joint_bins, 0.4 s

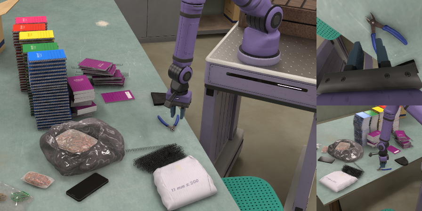R joints 27 50 0 122 1 8 -34, 659 -286 63, -1 0 -100, 12 -99 -1, 28. Camera 2280 282 1074, -81 -33 -49, -40 92 4

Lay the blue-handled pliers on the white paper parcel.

135 137 128 131 122 114 121 75
